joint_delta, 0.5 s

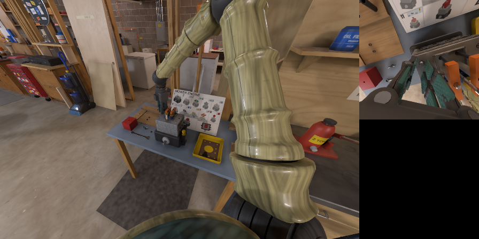R joints 142 19 7 96 -26 -49 -80, 783 -322 216, 1 0 -100, -100 -3 -1, 21. Torso joints 602. Base. Head -32 38. Camera 124 -46 683, 67 -42 -62, -53 -85 0

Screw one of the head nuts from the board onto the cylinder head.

R496438438483616516749488 B500500500 E501500
